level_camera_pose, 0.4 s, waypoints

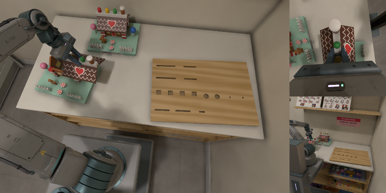R -312 617 407, 34 94 -8, -24 0 -97, 21. Base. Camera 797, 0 94 34, 100 0 0
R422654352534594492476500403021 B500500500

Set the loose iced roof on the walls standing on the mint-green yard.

R398653357533594492476500403000
